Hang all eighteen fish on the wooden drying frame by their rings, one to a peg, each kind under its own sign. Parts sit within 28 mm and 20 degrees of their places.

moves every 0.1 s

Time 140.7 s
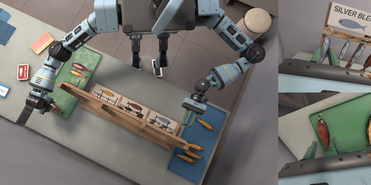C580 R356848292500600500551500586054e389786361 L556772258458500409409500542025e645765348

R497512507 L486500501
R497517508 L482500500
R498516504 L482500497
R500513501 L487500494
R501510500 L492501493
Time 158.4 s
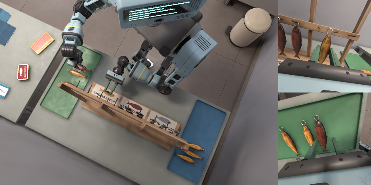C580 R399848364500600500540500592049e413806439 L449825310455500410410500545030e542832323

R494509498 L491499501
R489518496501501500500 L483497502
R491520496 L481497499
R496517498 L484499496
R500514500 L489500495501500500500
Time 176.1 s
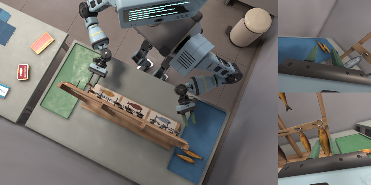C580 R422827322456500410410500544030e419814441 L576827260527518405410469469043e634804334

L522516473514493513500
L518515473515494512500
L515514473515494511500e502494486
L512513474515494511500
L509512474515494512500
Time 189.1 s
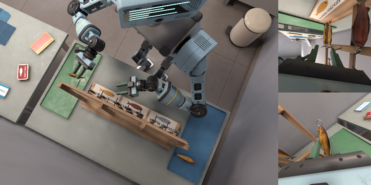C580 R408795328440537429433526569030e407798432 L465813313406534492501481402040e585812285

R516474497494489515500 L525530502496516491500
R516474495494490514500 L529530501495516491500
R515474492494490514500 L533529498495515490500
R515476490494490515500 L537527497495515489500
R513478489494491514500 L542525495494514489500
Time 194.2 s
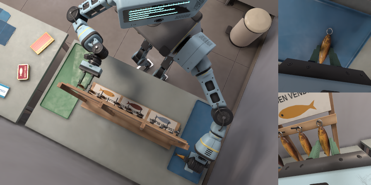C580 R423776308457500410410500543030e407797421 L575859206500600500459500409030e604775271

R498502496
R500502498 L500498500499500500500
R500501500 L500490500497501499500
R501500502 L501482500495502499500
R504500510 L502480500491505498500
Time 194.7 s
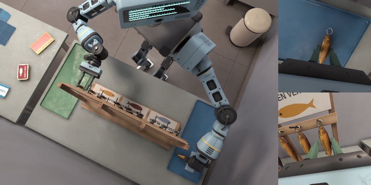C580 R423777307457500409409500543040e407797420 L575854206501600494456495410030e607772272

R505501518 L503482502486507497500
R492506525500499499500 L504484506484508497500
R476511529499499499500 L505485509483508496500
R466514532499499499500 L504485512483508496500
R463516534e496483558 L503486514483509496500
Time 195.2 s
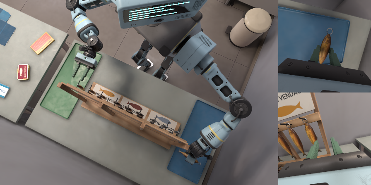C580 R413782323459500409409502541040e405795439 L577845210504593463442472423030e620759280

R462516535500499500500 L504487516483509495500
R462517536500499500537 L504487518484508495500
R463518537500500500500 L503488520484508495500e513485514
R464517538 L502488521483508495500
R465516538 L500488523483508494500
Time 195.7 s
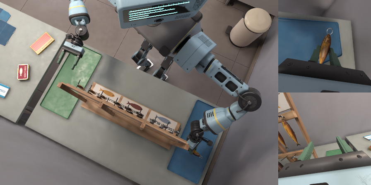C580 R393791343459500409409502540077e408785468 L579839222504577436429457444030e628749287

R466515538 L500488525483508494500
R467515536500501500500 L498489526483509494500
R471514531500502501500 L496490528483509493500
R478510523501502501500 L493491529484509493500
R484507515e501487507 L489491530484509493500
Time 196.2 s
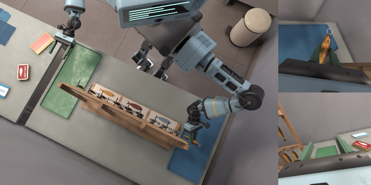C580 R378798360458500409409500542077e414776482 L577834238500553415416454471030e630747289

R491503508e500492503 L486491531484509493500
L483492533484508492500
L479493534485508492500
L474494535485509492500
L467496535485510491500
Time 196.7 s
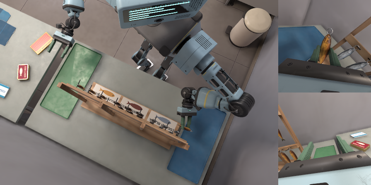C580 R376798361458500409409500542077e414774483 L566830257490527404408462499030e624761283

L461497534486509491500
L456498532488508491500
L452499529490508492500
L450500526491508493500
L449500524492507493500
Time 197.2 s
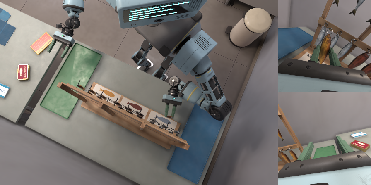C580 R376798361458500409409500542077e414774483 L540828273478509403405478520030e609790280

L448500522494507494500e478548519
L447500520495507495500e478545522
L447500518496506495500e476543525
L447500518496506495500e475541528
L446499518496506496500e474538532
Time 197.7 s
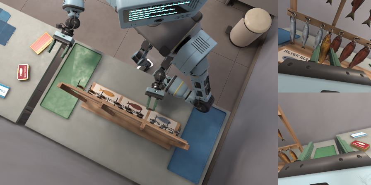C580 R376798361458500409409500542077e414774483 L514828283469503405405488530030e595816293

L446499518497506496500e472535535
L446499518498506496500e469531536
L446499518498505497500e463525528
L446499518498505497500
L447497519499505497500
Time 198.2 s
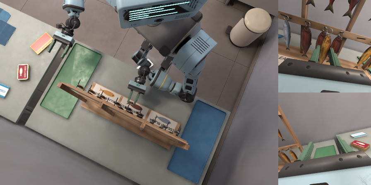C580 R376798361458500409409500542077e414774483 L482826295461500408408497539030e576831310

L451497519499504498500
L455497518499504499500
L465497513
L476497508500501499500e477499504
L488498503
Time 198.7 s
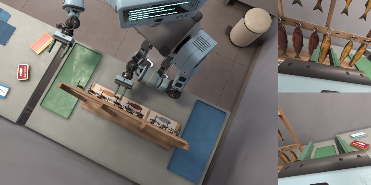C580 R376798361458500409409500542077e414774483 L463824302458500409409500542030e556834317

L497500501
L500501500500501500500
hold
L499500500
L491499502
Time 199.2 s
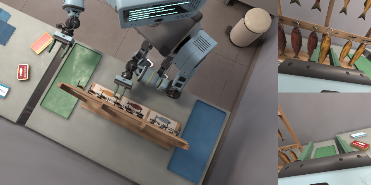C580 R376798361458500409409500542077e414774483 L462825302457500410410500543030e555834317

L483499503
L482500501
L485501499
L489501496
L492501494
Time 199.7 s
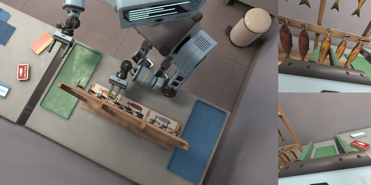C580 R376798361458500409409500542077e414774483 L454825302457500410410500543030e548833319

L495502493
L496501493
L497501492
L497502492
L496502492
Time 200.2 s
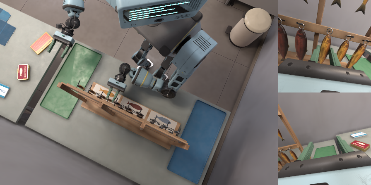C580 R376798361458500409409500542077e414774483 L452826298457500410410500543030e547832317

L496502492
L496503493
L497504494500500500510
hold
L500501499
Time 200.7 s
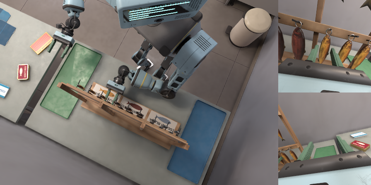C580 R376798361458500409409500542077e414774483 L450827295457500410410499543040e547831316

hold
L501501501
L504500509
L509500516
L520500518
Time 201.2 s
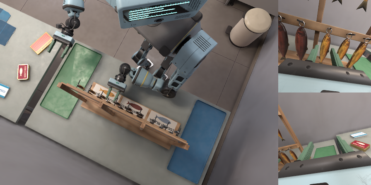C580 R376798361458500409409500542077e414774483 L454827299457500410410499543040e548832318

L530499515499500500537e523505499
L536500514e527504497
L536500513
L529500510
L520500507
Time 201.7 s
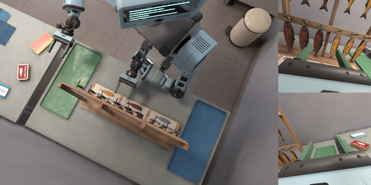C580 R377798361458500409409500542077e414774483 L471827306457500410410500543077e562835318

L510500504501499500500
hold
L500500500500500500500
hold
hold
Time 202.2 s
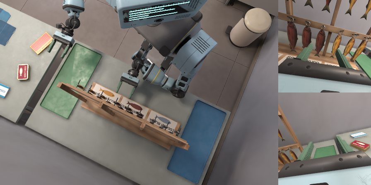C580 R376798361458500409409500542077e414774483 L473827306457500410410499543077e564835318

hold
hold
hold
hold
hold
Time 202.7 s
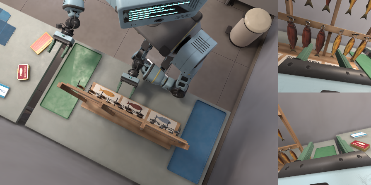C580 R376798361458500409409500542077e414774483 L473827306457500410410499543077e564835318

hold
hold
hold
hold
hold
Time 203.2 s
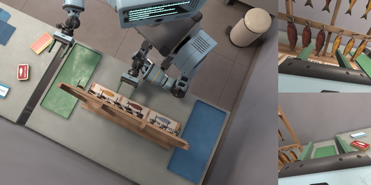C580 R376798361458500409409500542077e414774483 L473827306457500410410499543077e564835318

done
